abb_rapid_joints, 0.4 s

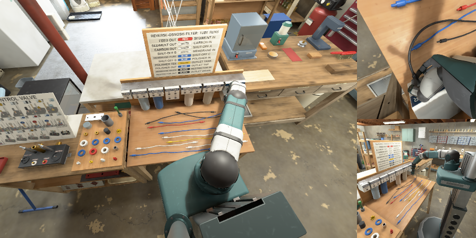R joints 41 92 36 36 -144, 581 -504 72, 28 -72 -63, -2 65 -76, 1, tips 21 34 106, 19 56 109, 6 45 63. Torso joints 843. Base. Head -18 58. Camera 4 152 980, 50 -16 -85, -31 -95 0
MoveAbsJ [41.5,91.5,36.5,35.6,-143.7], vmax, fine, tool0;
g_MoveTo 1.5;
Set_thumb [20.6,34.2,105.7];
Set_index [18.7,56.1,108.8];
Set_middle [6.2,45.2,62.7];
Set_torso [843.2];
Set_base [0.0,0.0,0.0];
Set_head [-18.0,58.3];

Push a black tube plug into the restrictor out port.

MoveAbsJ [41.4,90.9,37.7,34.4,-143.6], vmax, fine, tool0;
g_MoveTo 5.0;
Set_thumb [20.6,30.1,106.7];
Set_index [17.8,58.5,108.8];
Set_middle [6.3,45.2,62.8];
Set_base [0.1,0.0,0.0];
